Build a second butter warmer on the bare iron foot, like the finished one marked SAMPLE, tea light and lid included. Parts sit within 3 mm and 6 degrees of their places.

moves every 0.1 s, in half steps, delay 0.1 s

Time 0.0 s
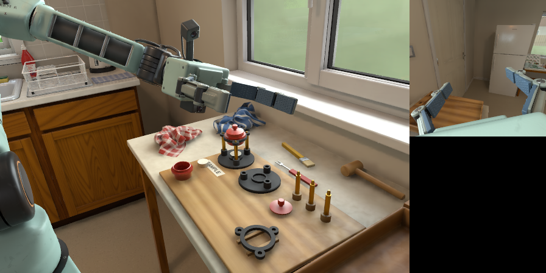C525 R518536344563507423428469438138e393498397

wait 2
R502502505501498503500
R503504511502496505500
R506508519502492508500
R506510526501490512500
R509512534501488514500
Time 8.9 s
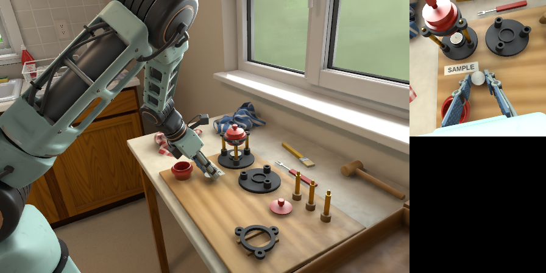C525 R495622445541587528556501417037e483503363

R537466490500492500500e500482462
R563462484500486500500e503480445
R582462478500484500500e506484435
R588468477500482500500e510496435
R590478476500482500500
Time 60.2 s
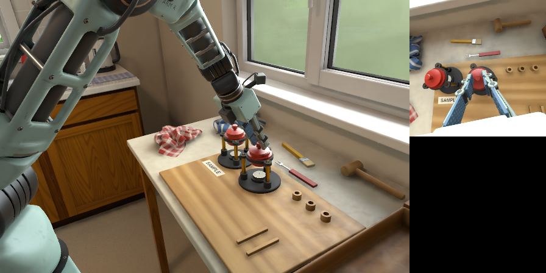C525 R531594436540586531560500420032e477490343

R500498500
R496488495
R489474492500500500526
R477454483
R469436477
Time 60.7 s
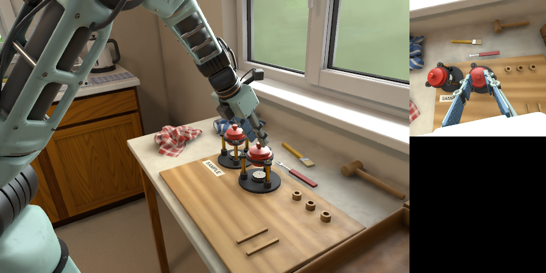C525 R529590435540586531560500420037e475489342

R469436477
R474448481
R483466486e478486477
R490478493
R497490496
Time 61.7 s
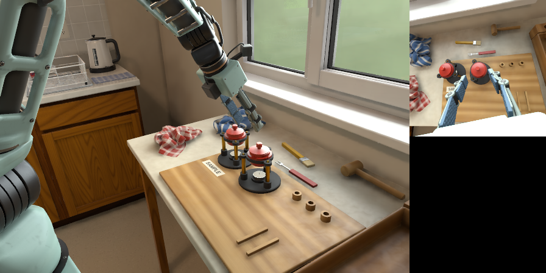C525 R522576430541586531560500420060e463480334

hold
hold
hold
hold
hold
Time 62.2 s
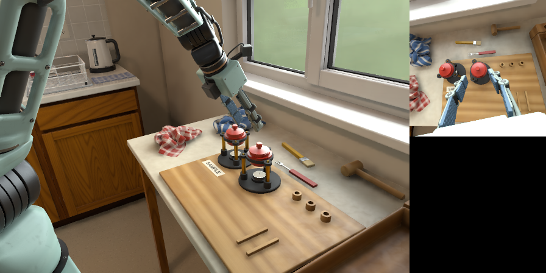C525 R522576430540586531560500420060e463480334

done
